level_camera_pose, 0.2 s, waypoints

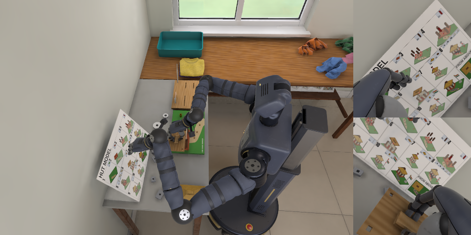R -39 1029 701, 0 100 0, -100 0 7, 19, tips 16 29 124, 23 63 125, 6 63 125, -10 42 56, -22 42 51. L -194 944 571, 0 100 0, 94 0 -33, 96, tips 15 12 123, 21 -106 124, 4 -106 125, -13 -107 122, -28 -104 102. Base. Camera 1187, -3 77 64, 100 4 0
R490757425500600500400500507019t500500500i500500500m500500500r500500500l500500500 L452736393500600500594500467096t500500500i500500500m500500500r500500500l500500500 B500500500

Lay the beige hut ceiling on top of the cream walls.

R493756437500600500400500506005t501513496i499493498m500494497r500499500l501498502
